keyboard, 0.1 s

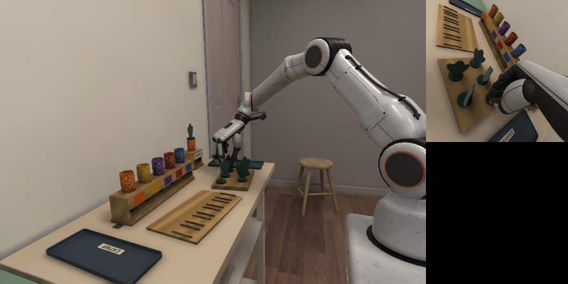R 52 298 1012, 0 100 1, -93 0 -36, 5, tips 21 52 177, 33 77 178, 9 78 178, -14 57 93, -30 55 84. Base. Camera 1103, -1 19 98, 100 4 0

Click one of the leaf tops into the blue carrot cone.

> r1 x5 thumb 0 1 0
